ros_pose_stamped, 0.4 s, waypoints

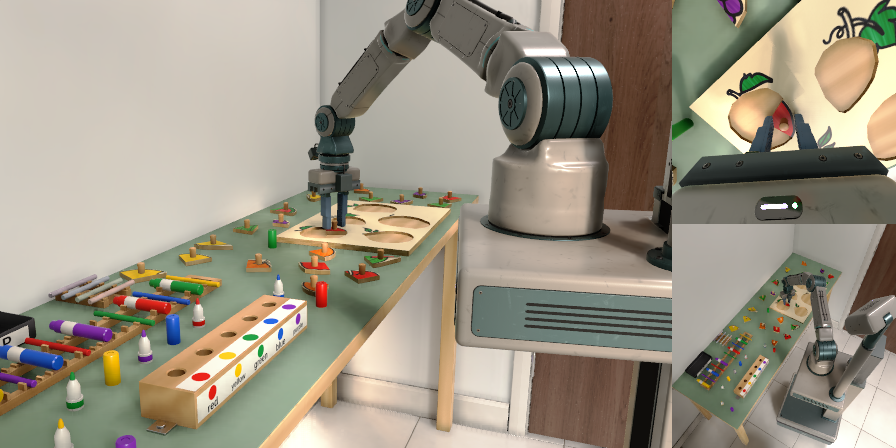R 442 -495 31, 0 0 -100, -67 -74 0, 30. Base. Camera 175 872 369, 18 -95 -24, -98 -19 1
pose: {position: {x: 0.4424, y: -0.4950, z: 0.0314}, orientation: {x: -0.933, y: 0.359, z: -0.002, w: 0.001}}
gripper: {position: 0.0301}
base: {forward: 0.0000, left: 0.0000, turn_left: 0.000}

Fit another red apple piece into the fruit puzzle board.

pose: {position: {x: 0.4426, y: -0.4946, z: 0.1159}, orientation: {x: -0.933, y: 0.359, z: -0.002, w: 0.000}}
